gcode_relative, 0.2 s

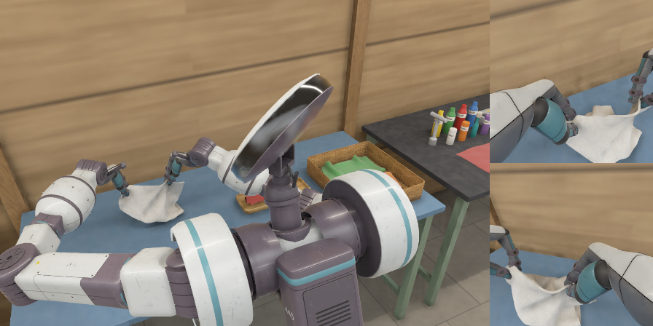R 869 132 982, 7 50 -87, 100 -3 6, 0, tips 19 49 153, 31 61 154, 6 63 154. L 877 309 981, 7 -31 -95, -100 -1 -7, 0, tips 21 -44 153, 31 -63 155, 8 -60 154. Base. Camera -471 295 1898, 79 -29 -55, -37 -93 -4

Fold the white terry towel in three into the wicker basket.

T1 G91 G1 X0.0 Y-1.8 Z5.6 A-1.4 B-0.5 C-0.1 S0.0
T2 G91 G1 X-3.3 Y0.6 Z5.1 A-1.5 B-0.6 C1.0 S0.0
